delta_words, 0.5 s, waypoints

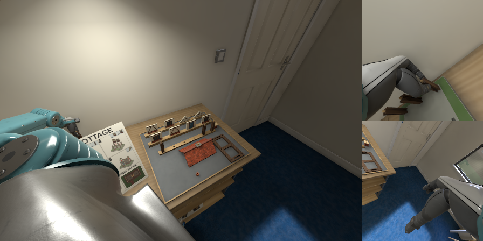R 407 310 59, 0 100 0, 68 0 73, 96, tips 15 -12 123, 21 106 124, 4 106 125. L -585 515 475, -1 100 -1, 52 0 -85, 4, tips 16 -31 124, 17 -56 126, 6 -45 62. Base. Head 43 41. Camera 619, 0 66 75, 100 0 0

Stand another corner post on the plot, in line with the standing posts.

R right 0 L right 0 open 6t500504500i500495500m500500500 E499500
